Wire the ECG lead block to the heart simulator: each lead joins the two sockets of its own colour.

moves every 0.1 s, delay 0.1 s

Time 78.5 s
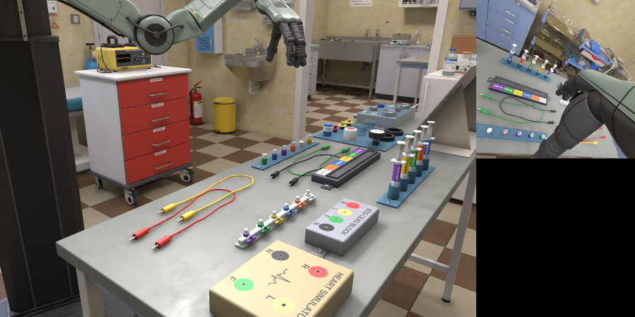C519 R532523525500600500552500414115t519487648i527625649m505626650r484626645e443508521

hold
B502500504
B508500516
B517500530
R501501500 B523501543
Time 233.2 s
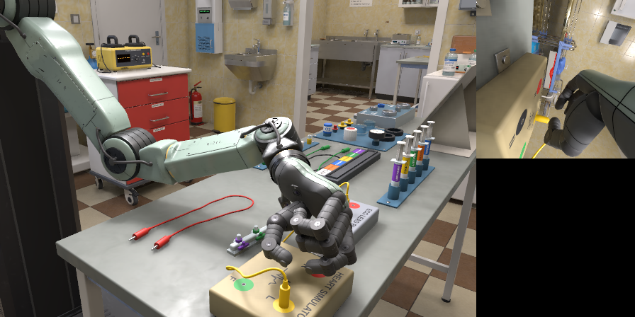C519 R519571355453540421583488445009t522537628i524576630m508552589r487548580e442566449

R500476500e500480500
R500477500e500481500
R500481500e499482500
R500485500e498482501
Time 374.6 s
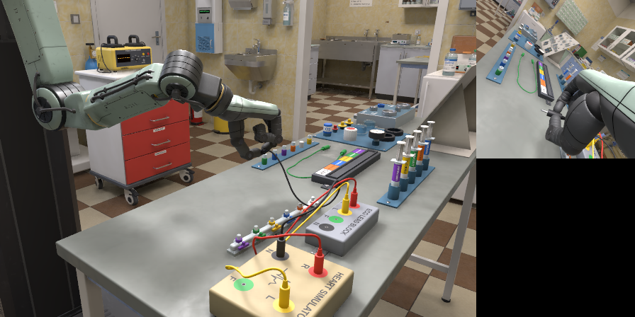C519 R515567448535594504580468551000t523542628i525566630m508554575r487552567e401546465

R501488472484495487500t501510495i502490495
R503490472484496487500t501507497i501494497
R505491472483497487500t501506498i501495498
R508492473482498488500
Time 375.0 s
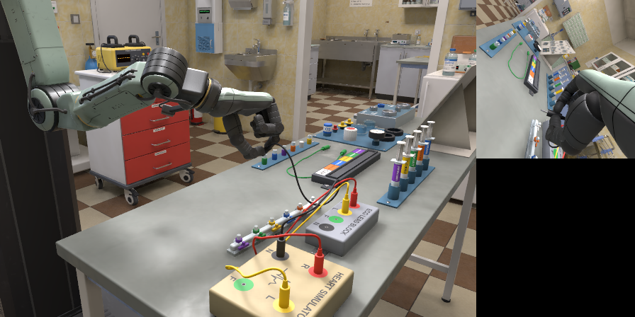C519 R517562434553583485569467564000t523541628i525566631m508554575r487552567e399546464

R510493474481498488500
R512495474481499489500
R513497474480500490500i501494497
R515499474480500490500
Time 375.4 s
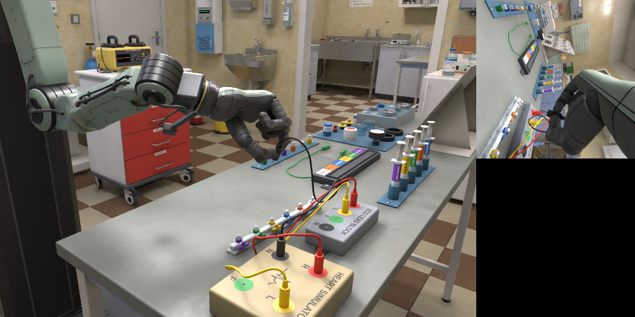C519 R523559422567566464563476574000t523541629i525567631m508554575r487552567e399546464

R518502475480501491500t501508496i501493496m500500501
R521505476480502492500t501509496i502491496
R523508477480502493500t501510495i502490495
R524514478483502495500t501511495i502490494
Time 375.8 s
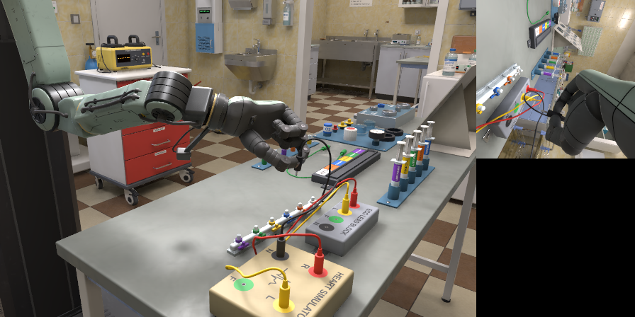C519 R532560410573543446562492578000t523541629i525566631m508554576r487552567e402545462

R523521481487502496500t502513494i502489493
R519525486491502498500
R512526491496501499500i502489494
R507522496
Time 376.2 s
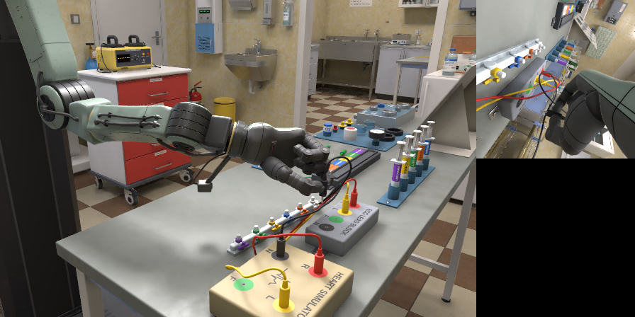C519 R541569403573532439564500577000t523542629i525566631m508554576r487552567e408543459

R503517498
R502509500t500511495
R500503500t500507497i501493496m500500499
Rt500506498i500494497
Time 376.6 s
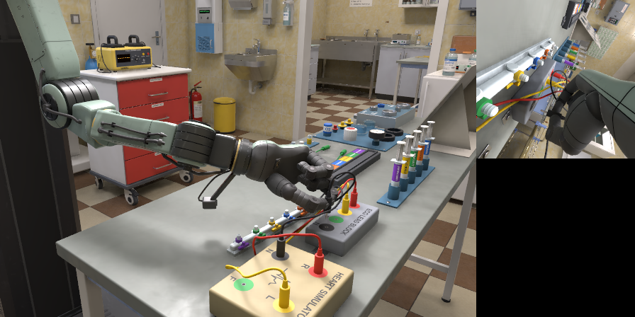C519 R542574402573532439564500577000t522541629i525566631m508554576r487552567e409542458

hold
hold
hold
R502505500505500499500
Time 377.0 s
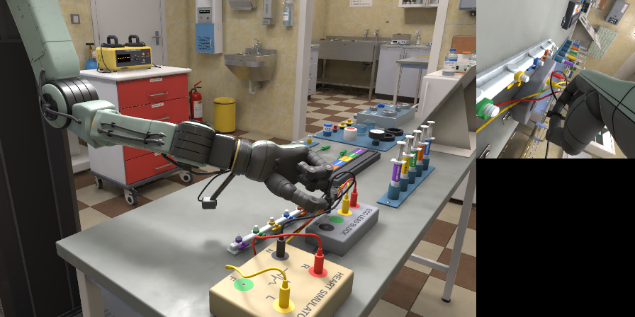C519 R541574402573532440564500577000t522541629i525566631m508554575r487552567e409542458

R503510501509500498500
R501510501507500498500
R500508500t501507497
R500506500
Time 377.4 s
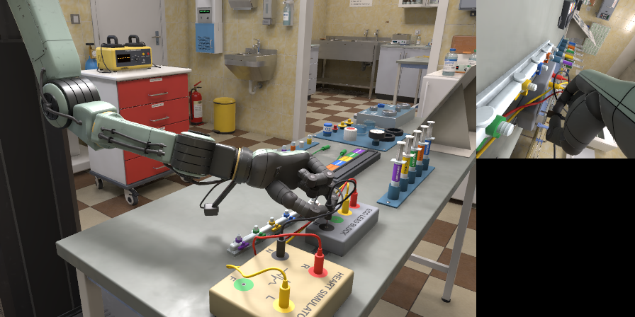C519 R542578402574536443564491576000t522541629i525566631m508554575r487552567e411542456

R500504500
R500503500
hold
Ri501493497
Rt501508496i502492496m500500501
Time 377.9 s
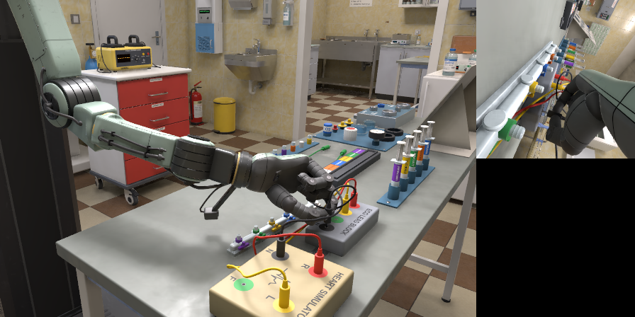C519 R542579402574536443564491576000t522541629i525566631m508554575r487552567e411541456

Rt501511495i502490494r500500501
R500502500t502514493i503487492
R501503500t502515493i503486492
R501504500t502516492i503485491
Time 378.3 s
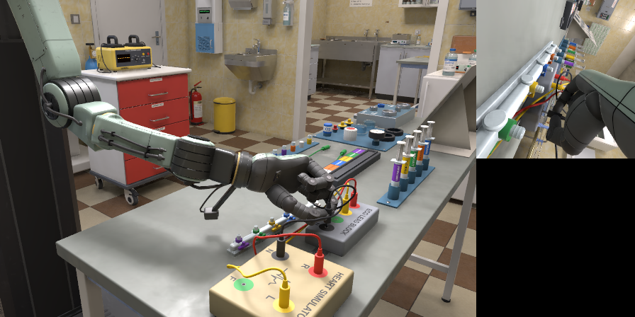C519 R542579402574536443564491576000t522542629i525566631m508554576r487552568e411541456

R500505500
R500506500
R500507501
R500507501
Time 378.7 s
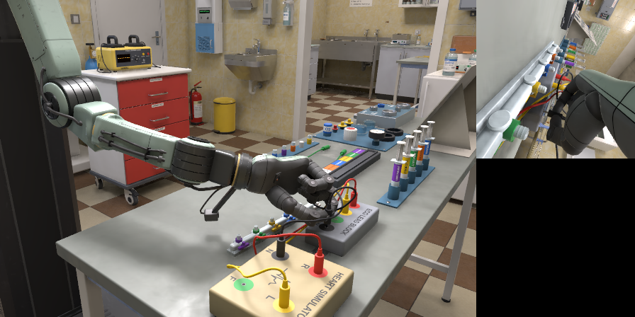C519 R542580402574536443564491576000t521542629i525566631m508554576r487552568e411541456

R500505500
hold
hold
R500504500
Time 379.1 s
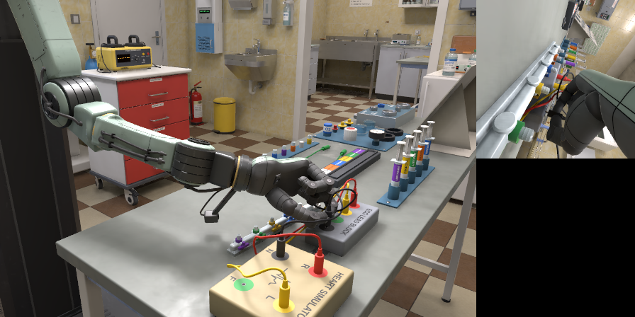C519 R542581402574536443564491576000t521542629i525566631m508554576r487552568e411541456

R500502500t502511495i502490494m500499503r500499502
Rt501503498i500500498m500500507r500499506
R501501500t501497500i499507499m500499512r500496509
R501499499501501501500t501496500i499508500r500497508
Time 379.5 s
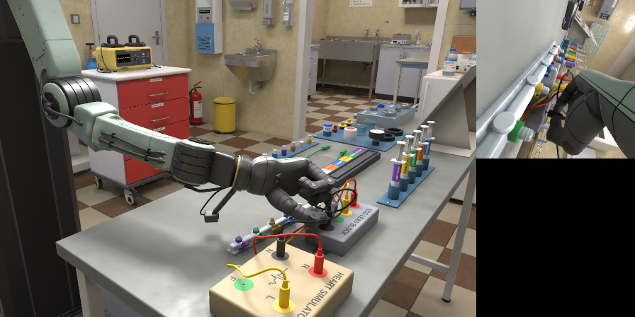C519 R542581402574536443564491576000t521542628i524568631m508553581r487550572e411541456

R501498499503503501500i499507500r500499506
R502497499504503501500m500500502
R501498499504503501500i500502500
R501498498
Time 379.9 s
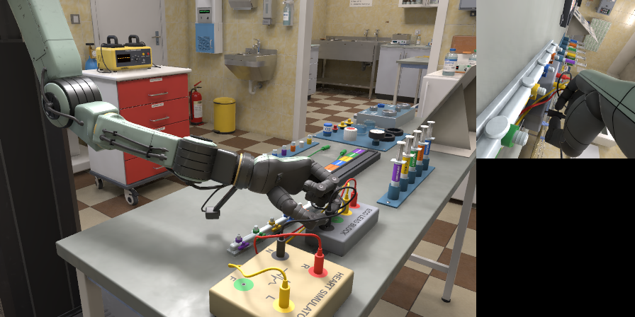C519 R543580402571540442567489574007t522538628i524576630m508552589r487548580e412541456

R500500499
hold
Ri500500501
Rt500502500i500499500
Rt500505500i500495500
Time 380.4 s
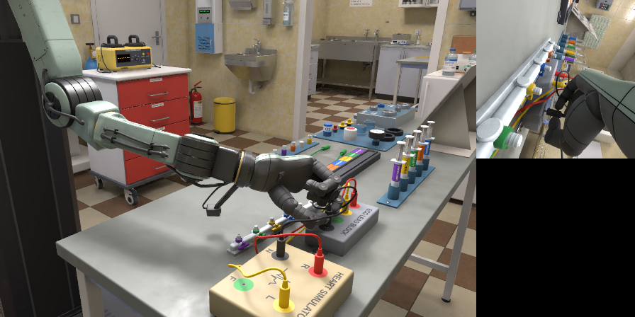C519 R543580401570541441568488573007t522538629i524576631m508552589r487548580e412541456

Rt500504500
Ri501495500
Rt500497500i501495500
Rt501502498i501496498r500500499
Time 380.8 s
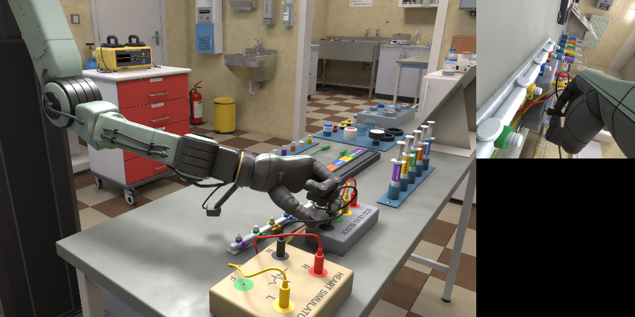C519 R543580401570541441568488573002t522541629i524570631m508552589r487548580e412541456

Rt502514493i503486492m500500497r500500497
Rt503525487i504479486m500499496r500500496
Rt503526485i504477484m500500496r500500496
Rm500500496r500500497
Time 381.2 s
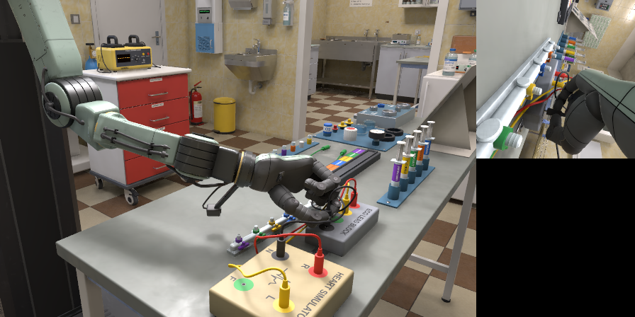C519 R543580401570541441568488573000t522544627i525568630m508552586r487549576e412541456

Ri504477485m500500496r500500497
Rm500500496r500500497
Rm500500496r500501497
Ri505476485m500500496r500501497
